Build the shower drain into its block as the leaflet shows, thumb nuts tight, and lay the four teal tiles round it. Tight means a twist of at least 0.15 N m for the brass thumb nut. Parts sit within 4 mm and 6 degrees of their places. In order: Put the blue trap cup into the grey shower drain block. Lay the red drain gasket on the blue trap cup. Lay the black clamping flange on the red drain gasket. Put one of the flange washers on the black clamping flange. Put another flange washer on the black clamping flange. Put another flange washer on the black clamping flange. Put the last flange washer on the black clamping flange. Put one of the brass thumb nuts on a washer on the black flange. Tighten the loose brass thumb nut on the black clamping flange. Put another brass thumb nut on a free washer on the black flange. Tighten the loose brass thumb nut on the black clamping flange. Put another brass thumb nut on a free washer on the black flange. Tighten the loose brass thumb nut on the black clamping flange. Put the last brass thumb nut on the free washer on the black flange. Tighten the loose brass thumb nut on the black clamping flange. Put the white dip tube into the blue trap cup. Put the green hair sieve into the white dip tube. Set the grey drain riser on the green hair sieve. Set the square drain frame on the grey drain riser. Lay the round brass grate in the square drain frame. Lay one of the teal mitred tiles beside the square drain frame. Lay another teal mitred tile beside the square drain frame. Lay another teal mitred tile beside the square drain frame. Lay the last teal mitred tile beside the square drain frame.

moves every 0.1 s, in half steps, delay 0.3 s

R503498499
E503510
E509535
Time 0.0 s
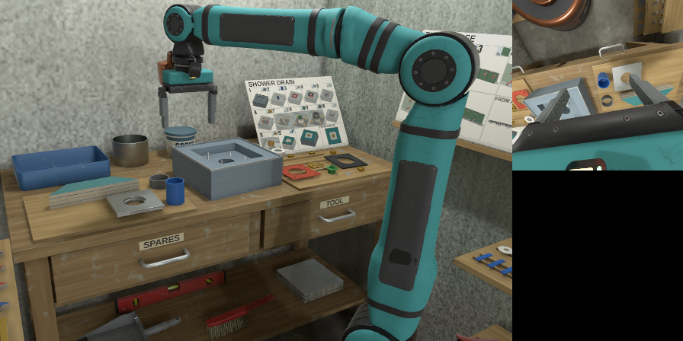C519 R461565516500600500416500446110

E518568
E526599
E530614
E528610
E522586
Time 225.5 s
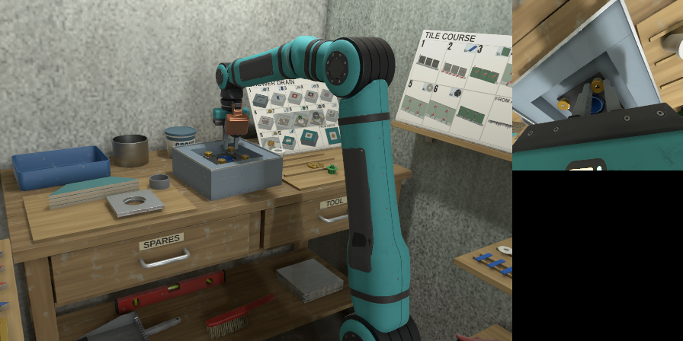C519 R482605602500600500597500523022

R500500498500650502500
R499500498501652502500
R499500498501654502500
R499500498501654502500
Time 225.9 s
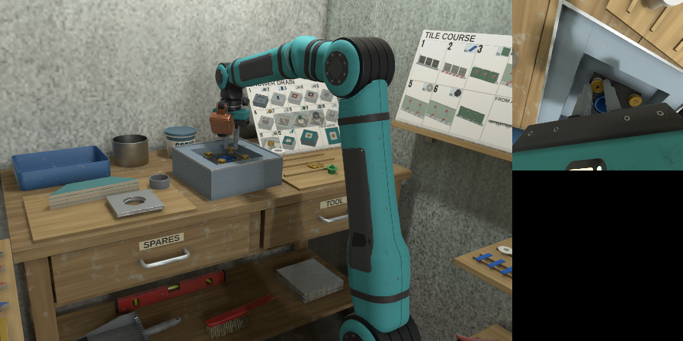C519 R482605602500600500593500463022

R500500497502654501500
R499500497502654501500
R499500498502654501500
R498500498500654500500
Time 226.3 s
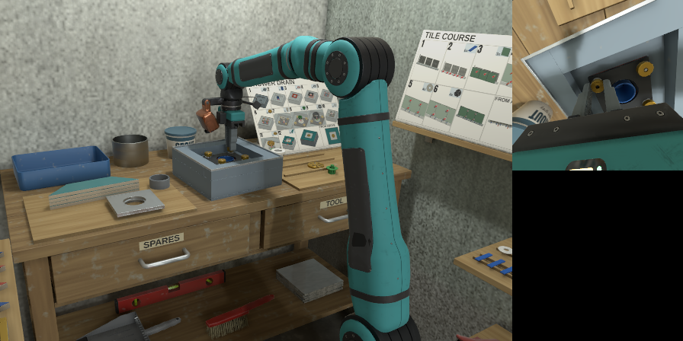C519 R482605602500600500527500404022

R500500498500654502500
R499500498501654502500
R499500498501654502500
R500500497500654500500
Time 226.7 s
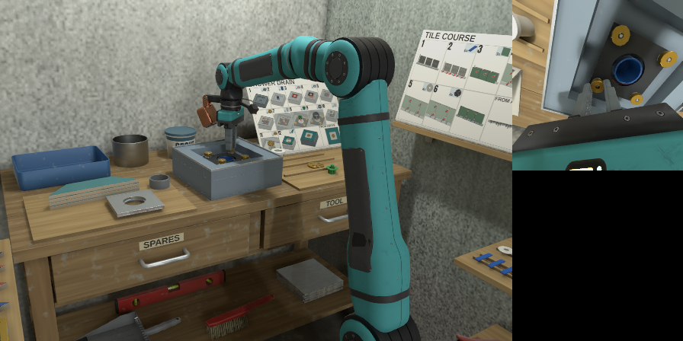C519 R482605602500600500448500414022

R500500497500654500500
R499500497500654500500
R498500498500654500500
R498500498500654500500
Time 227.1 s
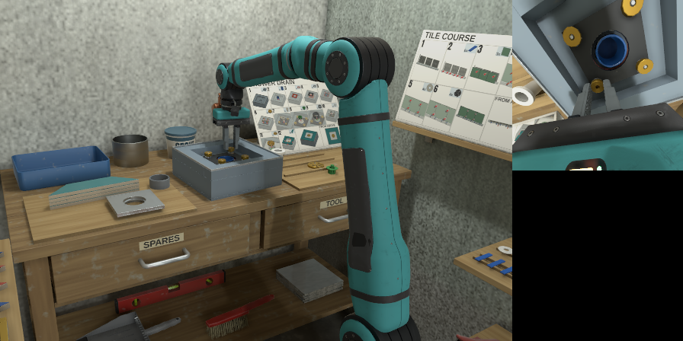C519 R482605602500600500402500479022

R500500498500654500500
R499500498500654500500
R499500498500652500500
R500500497500652500500
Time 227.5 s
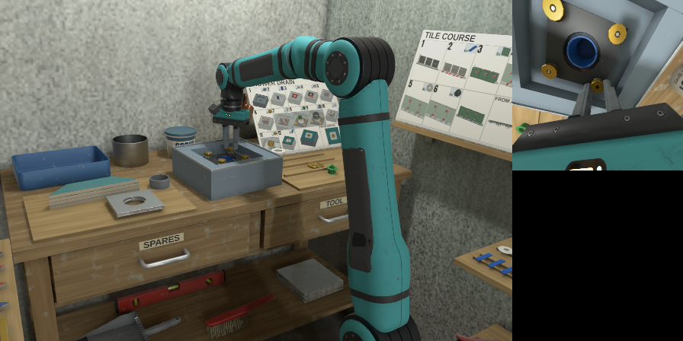C519 R482605602500600500418500557022

R499500497500654500500
R499498497500654500500
R498498498500654500500
R498498498500646500500
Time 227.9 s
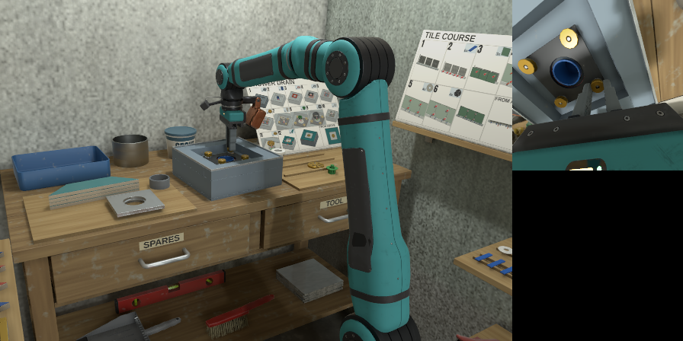C519 R482605602500600500485500599022

R499498498500608500500
R499498498500564500500
hold
hold
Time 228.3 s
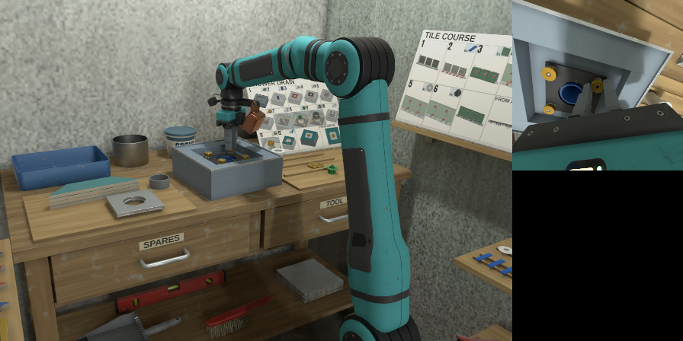C519 R482605602500600500558500582022

hold
hold
R499498499501502501515
R499498499501500501509
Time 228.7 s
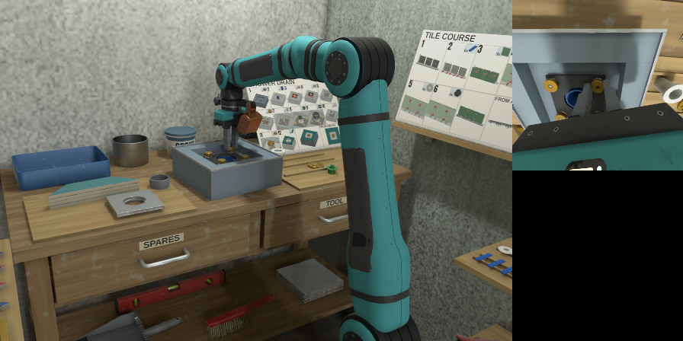C519 R482605602500600500567500574022

hold
R500498497500500500500
R503498497500494500500
R501498499500458500500
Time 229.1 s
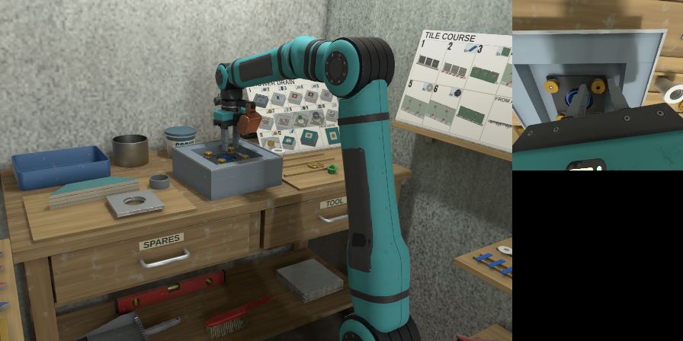C519 R482606602500600500567500574031

R501498499500414500500
R500498497500378500500
R501500497500362500500
R501500497500356500500
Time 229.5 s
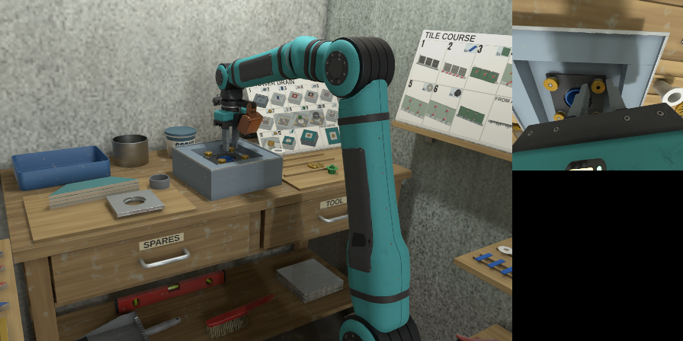C519 R482606602500600500559500580031

R502500498500354500500
R502498498502354500500
R500498498502354500500
R501498498502354501500
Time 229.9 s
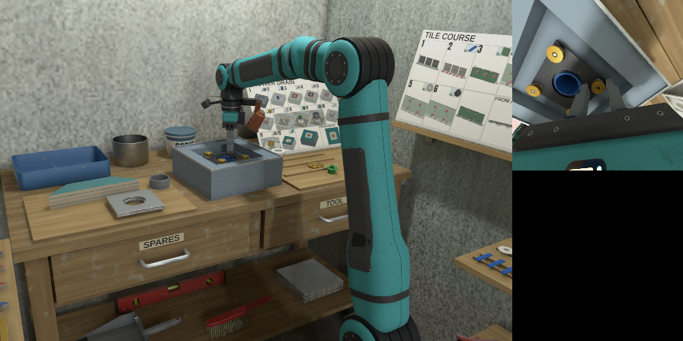C519 R482606601500600500482500598031

R501498498500354500500
R501500499500354500500
R502498499500354500500
R502498499500354500500
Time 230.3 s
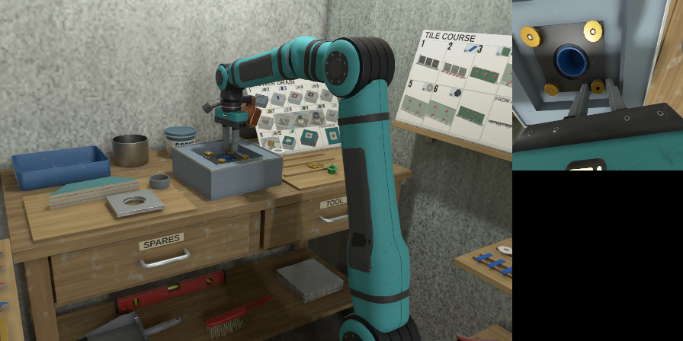C519 R482606601500600500418500557031

R500498498500354500500
R500500498500352500500
R500500498500352500500
R501500498500354500500
